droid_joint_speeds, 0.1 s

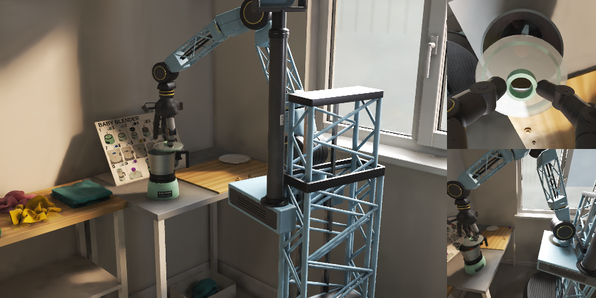R joints -12 18 17 107 -7 56 42, 595 263 241, 0 -1 -100, 98 -17 0, 35, tips 0 -30 176, 30 96 176, 0 28 178, -30 95 177. Torso joints 440. Base. Camera -1301 1128 776, 83 -49 -27, -51 -86 0

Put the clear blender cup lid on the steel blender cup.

[-0.03, 0.11, 0.02, -0.13, 0.04, 0.08, 0.02, 0.87, 0.000, 0.000, 0.000, 0.000, 0.000, 0.000, 0.000, 0.000, 0.000, 0.000, 0.000, 0.000, 0.000, 0.000, 0.000, 0.00]
